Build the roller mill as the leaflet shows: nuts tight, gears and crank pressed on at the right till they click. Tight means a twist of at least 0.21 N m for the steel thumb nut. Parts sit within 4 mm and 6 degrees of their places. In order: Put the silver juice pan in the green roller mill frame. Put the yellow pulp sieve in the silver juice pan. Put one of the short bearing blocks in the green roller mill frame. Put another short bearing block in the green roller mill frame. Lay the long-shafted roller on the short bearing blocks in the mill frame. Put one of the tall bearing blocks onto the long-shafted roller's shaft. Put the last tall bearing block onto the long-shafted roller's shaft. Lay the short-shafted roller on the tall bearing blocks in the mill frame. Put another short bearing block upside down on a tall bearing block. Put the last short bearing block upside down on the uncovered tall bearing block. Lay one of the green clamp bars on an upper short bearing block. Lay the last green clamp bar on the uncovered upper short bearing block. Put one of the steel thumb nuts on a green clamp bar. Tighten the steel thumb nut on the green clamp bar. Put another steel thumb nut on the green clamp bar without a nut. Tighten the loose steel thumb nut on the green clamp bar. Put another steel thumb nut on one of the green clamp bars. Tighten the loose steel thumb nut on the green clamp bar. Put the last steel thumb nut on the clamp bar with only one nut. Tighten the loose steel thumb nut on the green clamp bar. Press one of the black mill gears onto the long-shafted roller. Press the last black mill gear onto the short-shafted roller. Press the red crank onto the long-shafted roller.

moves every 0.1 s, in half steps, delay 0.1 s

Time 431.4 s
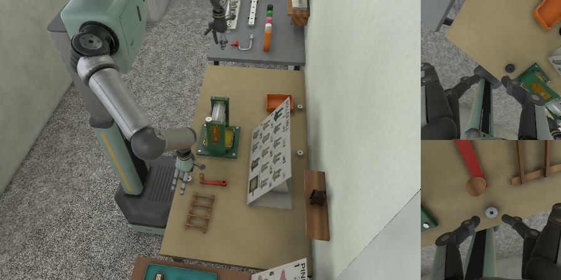C551 R458802445500600500458500409039t500471644i523603629m500528646r477600631e443678393 L497734595500600500551500414038t500529645i523400631m500473647r477397629e456639650

R498502500
hold
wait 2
R496516499
R495532497
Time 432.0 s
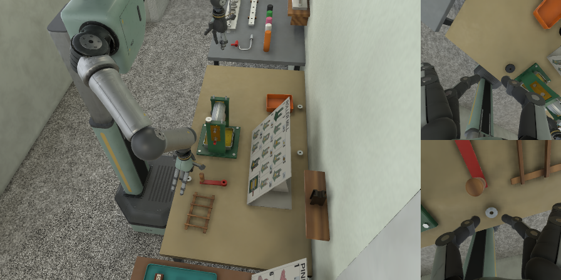C551 R458802445500600500458500409039t500471644i523603629m500528646r477600631e443678394 L497734595500600500551500414038t500529645i523400631m500473647r477397629e456639650

R495536497
R498532498
R498522498
hold
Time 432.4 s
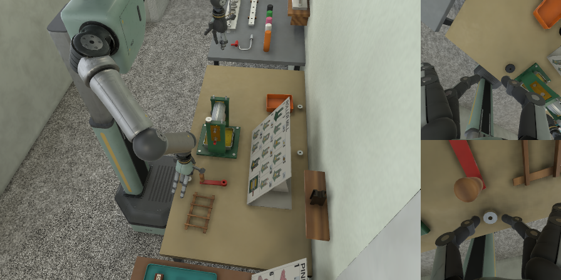C551 R457809445500600500458500409039t500471644i523603629m500528646r477600631e443682396 L497734595500600500551500414038t500529645i523400631m500473647r477397629e456639650

hold
hold
Rt500503500m500497500r500502498
Rt500506500m500494500
Rt500509500m500491500
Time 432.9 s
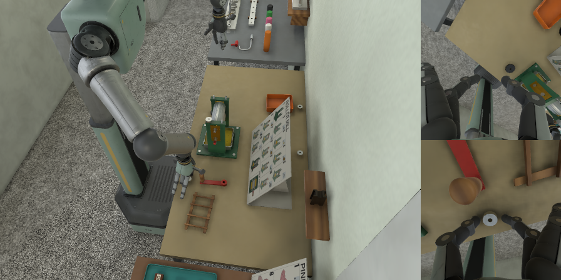C551 R457810445500600500458500409035t500473644i523603629m500525646r477600632e443682396 L497734595500600500551500414038t500529645i523400631m500473647r477397629e456639650

Rt500501500m500498500
Rt500505499i500498502m500492498r500501499
Rt500501500i500500499m500499500r500503497
R498502500t500504501m500496501
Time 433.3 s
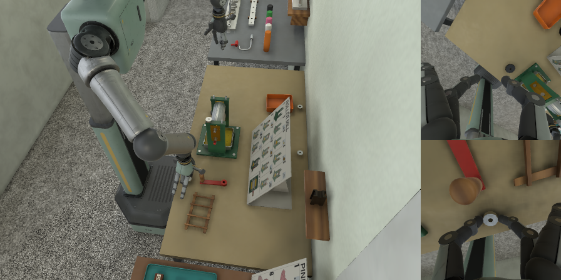C551 R457810445500600500458500409024t500477644i523602630m500519646r477599633e443682396 L497734595500600500551500414038t500529645i523400631m500473647r477397629e456639650

Rt500501500m500498500
Rt500506498i500499500m500490496r500501499
Rt500510496i500497502m500483493r500498502
Rt500511496i500495504m500483493r500495504
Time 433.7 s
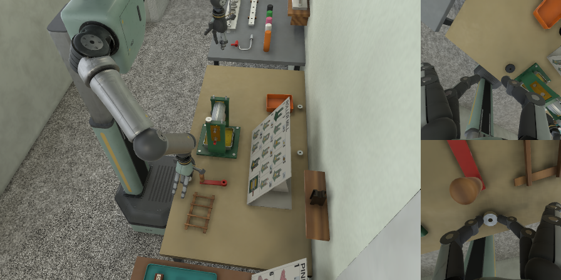C551 R457810445500600500458500409022t500478644i523596635m500518646r477598634e443682396 L497734595500600500551500414038t500529645i523400631m500473647r477397629e456639650

Rt500512496i500496503m500482493r500494505
Ri500497502r500494504
Ri500498501r500495503
Rr500497502
